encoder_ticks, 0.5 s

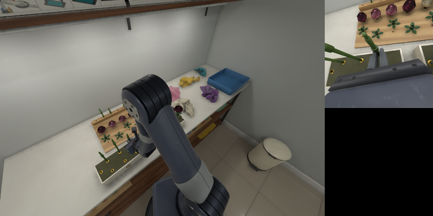R joints -42 45 122 -1 -36 0, 398 304 103, 56 51 -65, 67 -74 0, 8. Torso joints 548. Base. Camera 21 146 774, 69 -8 -72, -11 -99 0
1574,2558,3434,2037,1634,2053,8,548,0,0,2048

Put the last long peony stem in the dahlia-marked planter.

1569,2561,3434,2051,1633,2048,27,548,0,0,2048
